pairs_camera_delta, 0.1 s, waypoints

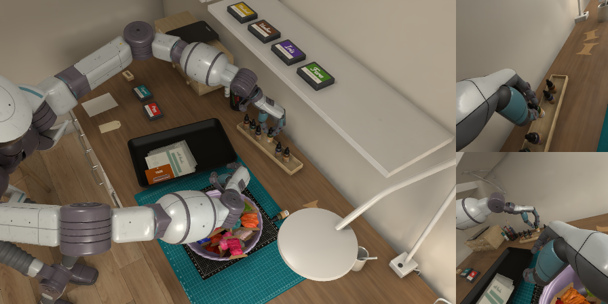R -18 67 1516, -49 -19 85, 83 -42 38, 27, tips 21 25 153, 22 91 154, 9 54 93. L 172 -91 1735, 0 65 76, -100 -5 4, 9, tips 22 -43 153, 34 -74 154, 9 -71 154. Camera 1359, 0 -65 -76

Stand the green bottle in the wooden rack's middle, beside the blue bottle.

R: position x=+0 y=+0 z=+0 rotation rx=+0.0 ry=+0.8 rz=+0.4 grip=+1 thumb thumb_x=+0 thumb_y=+0 thumb_z=+0 index index_x=-1 index_y=+0 index_z=+0 middle middle_x=+0 middle_y=+0 middle_z=-1 | L: position x=-1 y=+0 z=-1 rotation rx=+0.0 ry=+0.2 rz=+0.3 grip=-9 thumb thumb_x=+1 thumb_y=-9 thumb_z=-2 index index_x=-2 index_y=+7 index_z=-2 middle middle_x=+0 middle_y=+2 middle_z=+0
